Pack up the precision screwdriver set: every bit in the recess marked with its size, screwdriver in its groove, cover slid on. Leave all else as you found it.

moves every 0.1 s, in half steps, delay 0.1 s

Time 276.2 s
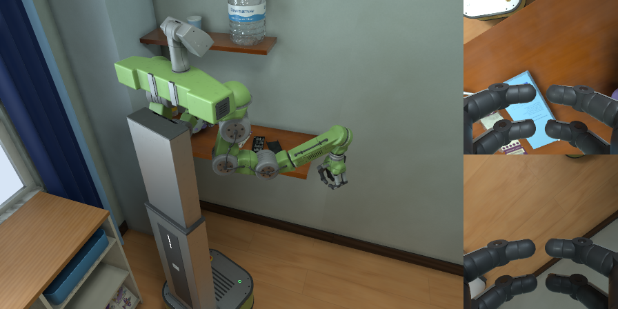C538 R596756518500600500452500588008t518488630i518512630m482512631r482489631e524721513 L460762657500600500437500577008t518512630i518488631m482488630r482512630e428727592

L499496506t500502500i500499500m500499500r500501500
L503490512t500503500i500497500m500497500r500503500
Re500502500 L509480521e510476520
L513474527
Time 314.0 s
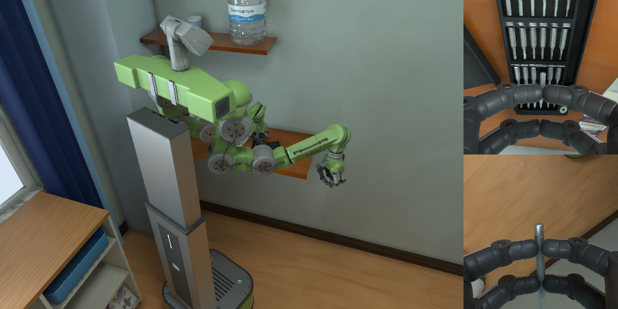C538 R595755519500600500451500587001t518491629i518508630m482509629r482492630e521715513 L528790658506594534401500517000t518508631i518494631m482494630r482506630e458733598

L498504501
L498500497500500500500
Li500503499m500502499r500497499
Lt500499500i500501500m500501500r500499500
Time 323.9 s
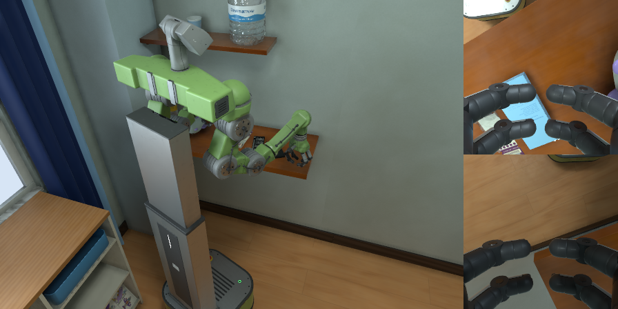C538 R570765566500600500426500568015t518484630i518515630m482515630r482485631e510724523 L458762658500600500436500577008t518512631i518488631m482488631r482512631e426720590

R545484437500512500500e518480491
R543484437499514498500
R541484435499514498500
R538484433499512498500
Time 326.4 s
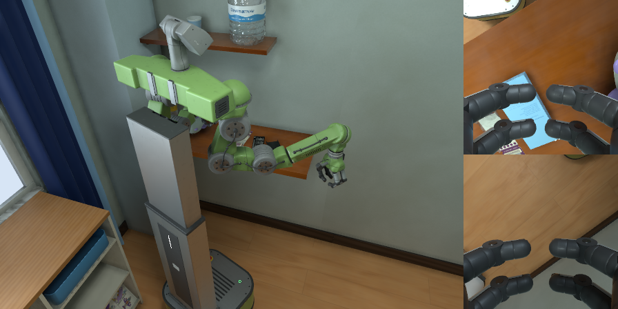C538 R595754519500600500450501587015t518484630i518515630m482515630r482485631e522715513 L458762658500600500436500577008t518512631i518488631m482488631r482512631e427720590

B516468499
B521459499
B525452499
B527447498
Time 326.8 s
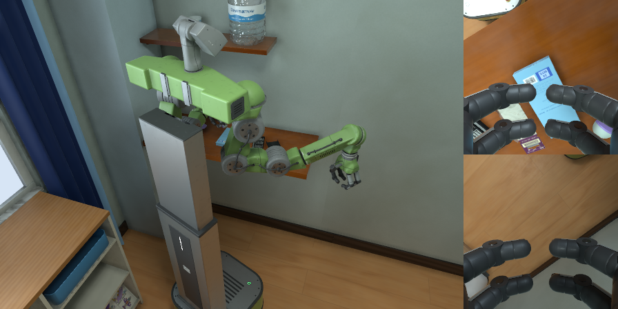C538 R611754515500600500451501587015t518484630i518515630m482515630r482485631e536715509 L475762653500600500437500577008t518512631i518488631m482488631r482512631e441720587

B527445498
B527446499
B526448499
B524453499
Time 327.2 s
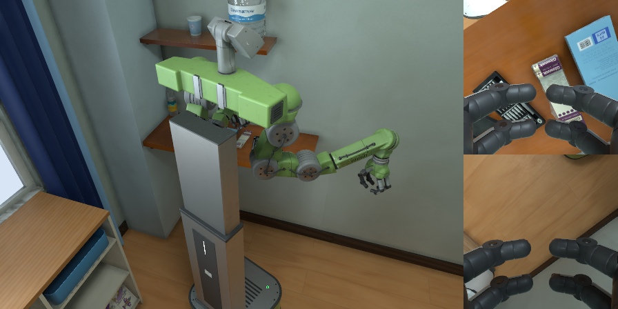C538 R639755507500600500451500587015t518484630i518515630m482515630r482485631e562715502 L503762646500600500437500578008t518512631i518488631m482488631r482512631e467720580

B521460499
B516469499
B510479499
B505489500
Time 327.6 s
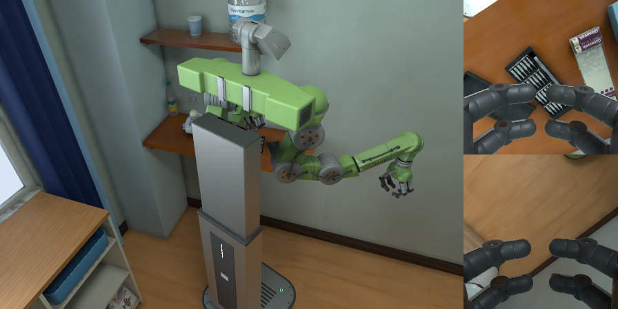C538 R657755502500600500451500587015t518484630i518515630m482515630r482485631e581715497 L522762641499600500437500578008t518512631i518488631m482488631r482512631e487720575

hold
hold
hold
hold
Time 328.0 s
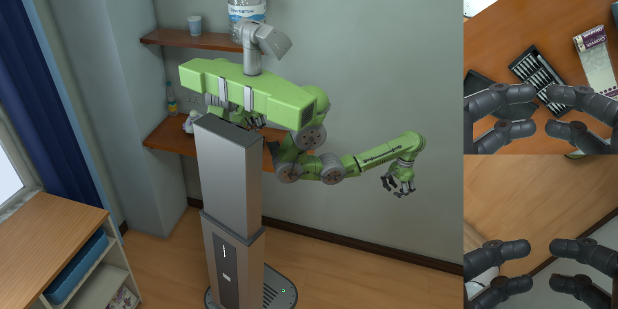C538 R657754501500600500451500587015t518484630i518515630m482515630r482485631e583715496 L521762641500600500437500578008t518512631i518488631m482488631r482512631e490720574

hold
hold
hold
hold
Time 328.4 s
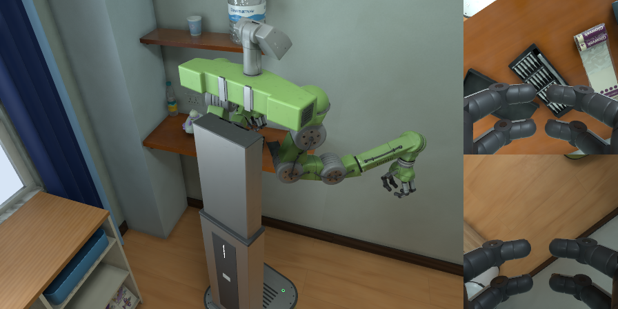C538 R658755501500600500451500587015t518484630i518515630m482515630r482485631e584715496 L522762641500600500437500578008t518512631i518488631m482488631r482512631e490720574

hold
hold
Lt500504503i500496503m500496503r500504503
Lt500517512i500481513m500480513r500519513
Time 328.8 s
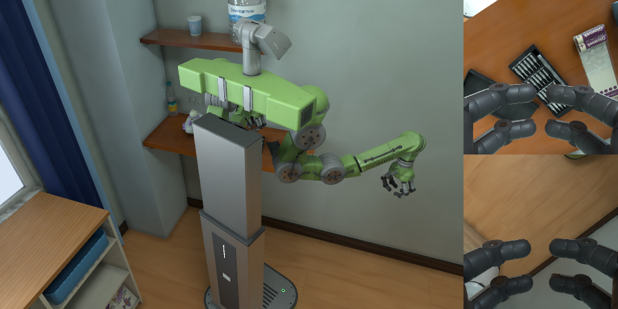C538 R657754501500600500451500587015t518484630i518515630m482515630r482485631e584715496 L522762641500600500437500578008t518512631i518488631m482488631r482512631e490720574

Lt500540518i500458518m500458518r500542518
Lt500549512i500451512m500451512r500549512
Lt500538503i500459502m500459502r500541502
Lt500523497i500477497m500476497r500524497
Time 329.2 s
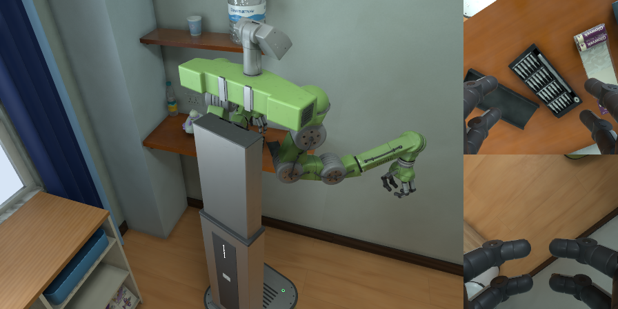C538 R658755501500600500451500587015t518484630i518515630m482515630r482485631e584715496 L522762641500600500437500578100t518558649i518442650m482443650r482558650e490720574

Lt500511498
Li500496499
hold
Lt500498500i500501500m500501500r500499500
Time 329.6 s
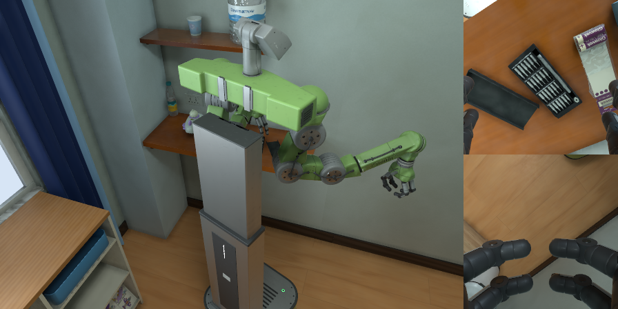C538 R657755501500600500451500587015t518484630i518515630m482515630r482485631e584715496 L522762641500600500437500578126t518574647i518426647m482426647r482574647e490720574

L501498502t500490500i500507500m500507500r500493500
L500498504t500488500i500512500m500512500r500488500
L503504508500494500500t500490500i500511500m500511500r500489500
L508512512500484500500t500493499i500510499m500511499r500490499
L505522504500474500500t500495499i500510499m500511499r500490499
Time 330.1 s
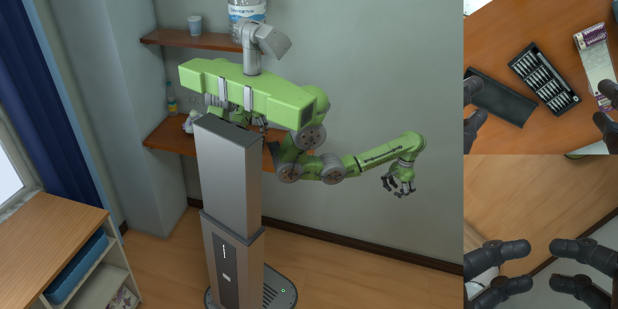C538 R657755501500600500451500587015t518484630i518515630m482515630r482485631e584715496 L523762642500600500436500577108t518562647i518438647m482438647r482562647e490720575

L500528493502466499500t500495500i500511500m500511500r500489500
L496530483502462499500t500494500i500510500m500506500r500490500
L494530480500460500500t500492500i500505500m500506500r500495500
L496534483499460498500t500492500i500504500r500496500
